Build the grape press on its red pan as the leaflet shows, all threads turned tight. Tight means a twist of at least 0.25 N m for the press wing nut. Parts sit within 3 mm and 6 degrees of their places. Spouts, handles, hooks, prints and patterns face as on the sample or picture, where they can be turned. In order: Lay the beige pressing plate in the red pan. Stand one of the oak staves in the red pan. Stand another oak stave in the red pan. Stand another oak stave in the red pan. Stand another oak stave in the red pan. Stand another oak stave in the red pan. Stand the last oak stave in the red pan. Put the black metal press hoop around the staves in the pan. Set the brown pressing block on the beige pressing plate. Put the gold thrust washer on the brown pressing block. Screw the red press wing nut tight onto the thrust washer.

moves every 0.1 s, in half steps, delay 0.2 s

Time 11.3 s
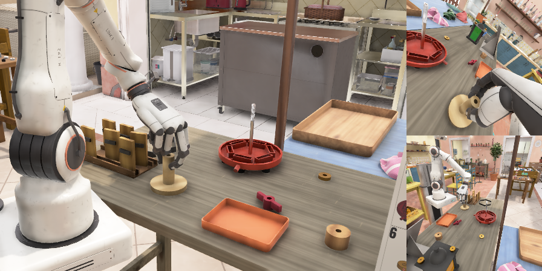C522 R477626513500600500583500444024t521543677i534588678m509589678r486560580l469559573e426498449

R509434506
R520420514
R533414522
R547416533
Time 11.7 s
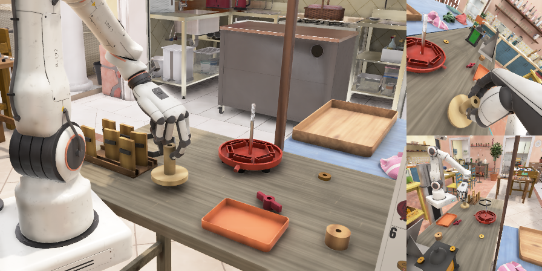C522 R478617513500600500583500444024t521543677i534588678m509589678r486560580l469559573e424497444

R556426538
R563432544
R569438547
R570446549
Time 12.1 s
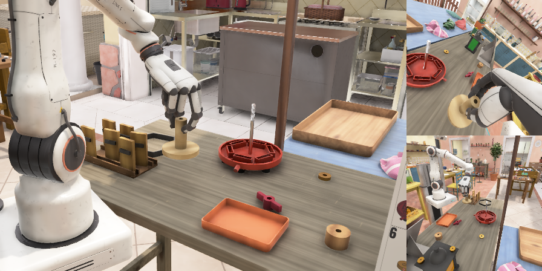C522 R487599520499600500583501444024t521543677i534588678m509589678r486560580l469559573e425497444

R572450551
R572452551
R574450552
R570454551
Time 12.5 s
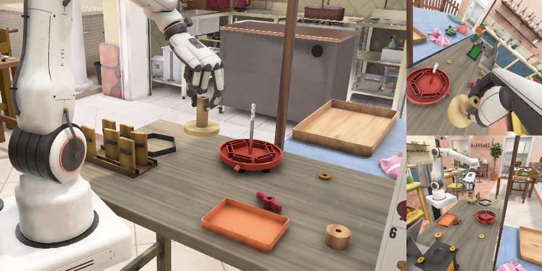C522 R502587531499600499583501444024t521543677i534588678m509589678r486560580l469559573e430499454

R574452552
R574452552
R572456551
R570464549
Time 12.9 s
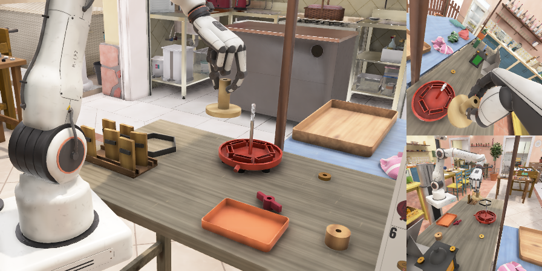C522 R518577543499600499583500444024t521543677i534588678m509589678r486560580l469559573e439503467

R565476544
R554494538
R541512530
R523518516
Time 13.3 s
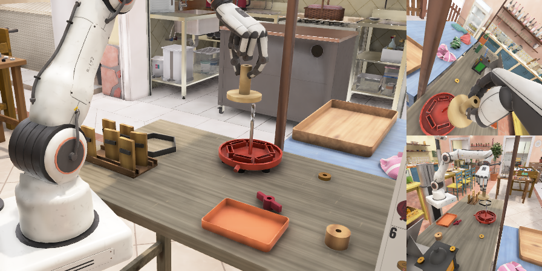C522 R533570554499600499583500444024t521543677i534588678m509589678r486560580l469559573e450512481

R508518503
R498510498
hold
hold
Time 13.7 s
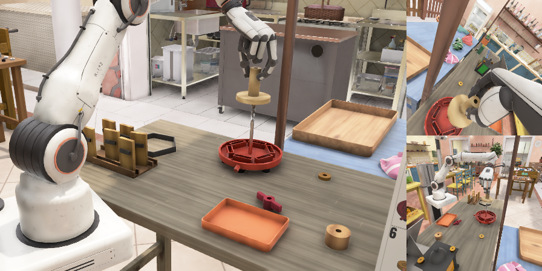C522 R539574558499600499583500444024t521543677i534588678m509589678r486560580l469559573e454518486

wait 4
R499496496
hold
hold
hold
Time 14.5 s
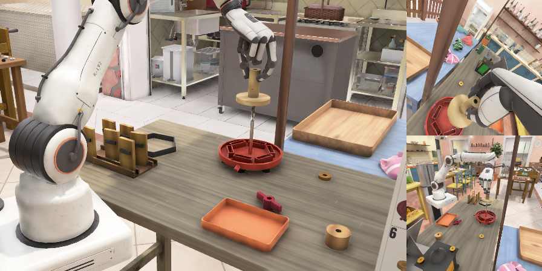C522 R539574558500600500583500444024t521543677i534588678m509589678r486560580l469559573e453517486

R501502494
R501508492500500498500
R501508492502500498500
R499506494
R501504494
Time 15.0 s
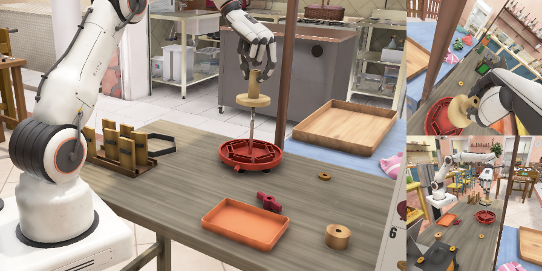C522 R540575558500600500583500444024t521543677i534588678m509589678r486560580l469559573e453517485

R501506496
R501506496
R499506496
hold
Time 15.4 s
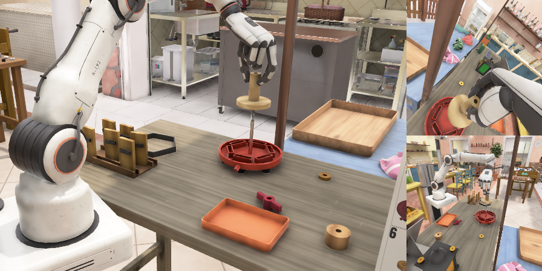C522 R540577557500600501583500444024t521543677i534588678m509589678r486560580l469559573e453516484

hold
hold
hold
R500510498
R500524498
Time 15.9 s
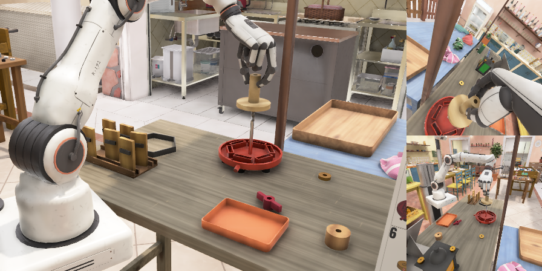C522 R540578557500600501583500444024t521543677i534588678m509589678r486560580l469559573e453516484

R499544496
R499558496
R499570496
R498574498t503515496r500501499
